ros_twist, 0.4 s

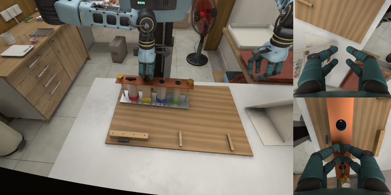R 331 4 179, 8 -1 -100, 100 -2 8, 7, tips 19 -12 131, 19 11 130, -19 12 130, -19 -12 131. L 298 450 200, 0 0 -100, -91 -42 0, 19, tips 19 18 131, 19 -18 131, -19 -18 131, -19 18 131. Base. Camera 816 97 608, -63 -14 -76, -16 99 -4

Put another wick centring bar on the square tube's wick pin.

right_twist: {linear: {x: 0.006, y: -0.014, z: -0.032}, angular: {x: -0.01, y: 0.19, z: 0.00}}
right_gripper: {position: 0.000}
right_thumb: {thumb_x: 0.000, thumb_y: 0.000, thumb_z: 0.000}
right_index: {index_x: 0.000, index_y: 0.000, index_z: 0.000}
right_middle: {middle_x: 0.000, middle_y: 0.000, middle_z: 0.000}
right_ring: {ring_x: 0.000, ring_y: 0.000, ring_z: 0.000}
left_twist: {linear: {x: 0.000, y: 0.000, z: 0.000}, angular: {x: 0.00, y: 0.00, z: 0.00}}
left_gripper: {position: 0.019}
left_thumb: {thumb_x: 0.000, thumb_y: 0.000, thumb_z: 0.000}
left_index: {index_x: 0.000, index_y: 0.000, index_z: 0.000}
left_middle: {middle_x: 0.000, middle_y: 0.000, middle_z: 0.000}
left_ring: {ring_x: 0.000, ring_y: 0.000, ring_z: 0.000}
cmd_vel: {linear: {x: 0.000, y: 0.000}, angular: {z: 0.000}}
